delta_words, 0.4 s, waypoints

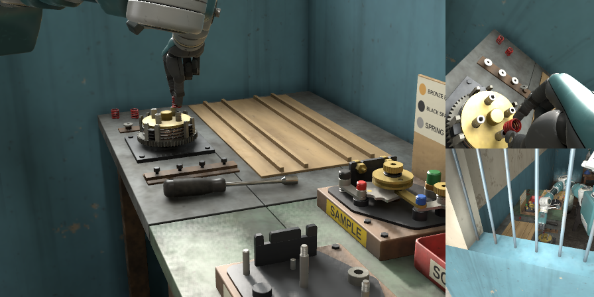R -102 308 1218, -2 100 8, -30 -8 95, 6, tips 16 31 124, 16 59 125, 7 45 63, -10 43 56, -22 42 51. Base. Camera 411, -1 33 94, 100 3 0

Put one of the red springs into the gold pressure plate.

R right 2 down 1 near 5 tipaway 0 close 6t501508498i501492497m500500500r500500500l501499501 B500500500
